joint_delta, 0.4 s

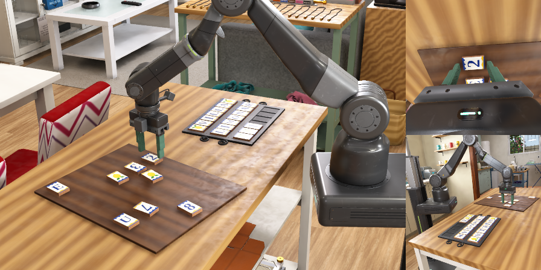R joints 8 55 72 0 53 -64, 629 -146 42, -1 0 -100, -83 55 0, 64. Torso joints 456. Camera 353 1395 834, 7 -90 -43, -100 -7 -2

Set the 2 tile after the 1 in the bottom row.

R501510503501486498500
